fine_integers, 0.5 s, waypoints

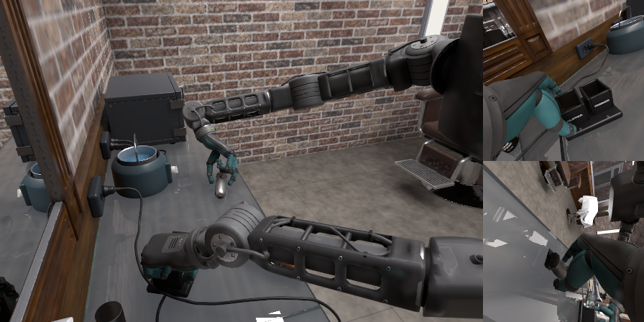R 571 -362 21, 27 58 -77, -91 42 0, 26, tips 15 19 124, 16 75 125, 6 43 74, -10 40 65. L 740 -16 45, 14 -29 -95, -89 39 -25, 47, tips 15 -5 124, 15 -89 126, 6 -43 74, -10 -40 66. Base. Camera 705 449 509, -21 -86 -46, -97 24 -1
57075,-36195,2144,-13531,21230,4880,2559,1519,1851,12391,1555,7501,12494,595,4319,7366,-986,4012,6539,73975,-1634,4541,16370,-25884,5027,4667,1531,-475,12433,1488,-8936,12564,629,-4348,7404,-983,-3997,6566,0,0,0

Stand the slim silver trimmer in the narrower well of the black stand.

57204,-35998,1901,-13523,21234,4859,2408,1506,2009,12394,1544,7445,12495,593,4286,7403,-987,4015,6642,73997,-1635,4590,16378,-25894,5043,4187,1523,-807,12412,1489,-8589,12546,630,-4355,7451,-983,-3994,6597,-4,0,0
